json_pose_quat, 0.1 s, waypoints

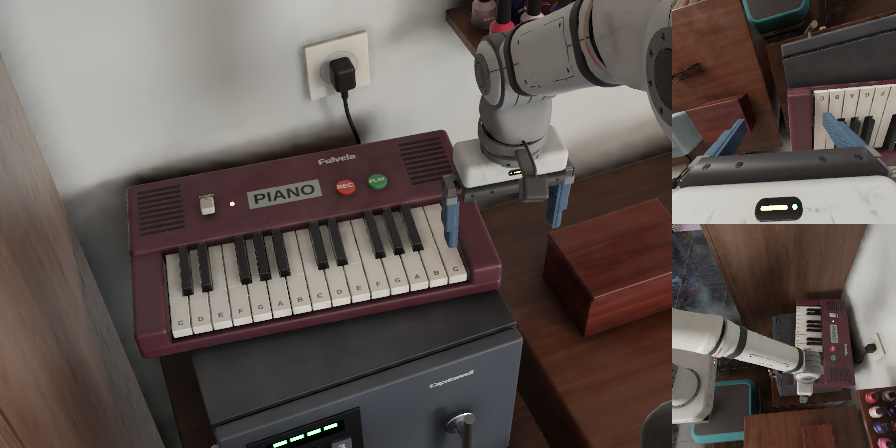R 561 -46 74, 1 0 -100, 14 99 0, 110. Camera -55 310 836, 66 -17 -73, -33 -94 -7
{"arm": {"position": [0.561, -0.046, 0.074], "rotation": [0.005, 0.070, 0.998, 0.002], "gripper": 0.110}}

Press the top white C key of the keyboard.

{"arm": {"position": [0.561, -0.047, 0.070], "rotation": [0.001, 0.074, 0.997, 0.001]}}
